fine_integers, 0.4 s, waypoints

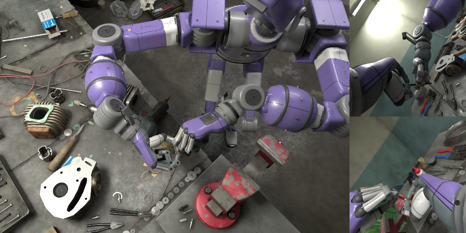R 518 -240 264, -15 96 -25, 94 6 -34, 0, tips 20 35 107, 20 55 108, 7 45 62, -10 43 56. L 529 -234 295, 63 -32 -71, -23 80 -56, 0, tips 17 -37 106, 19 -52 108, 6 -45 63, -10 -43 57. Camera 776 -248 1030, -44 -2 -90, -7 100 1
51767,-23966,26373,-14658,-11952,-7334,0,2000,3533,10657,1965,5452,10821,655,4542,6244,-1004,4322,5574,52881,-23360,29541,-5485,24050,-6463,0,1744,-3674,10607,1945,-5196,10822,631,-4536,6349,-1007,-4287,5677

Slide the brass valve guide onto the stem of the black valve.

52035,-23444,27141,-14667,-11960,-7336,90,2177,4329,10254,2026,4822,10466,658,4544,6235,-1001,4233,5569,52843,-23348,29574,-5487,24048,-6467,14,1763,-4126,10397,2010,-4773,10559,627,-4460,6316,-1005,-4285,5685
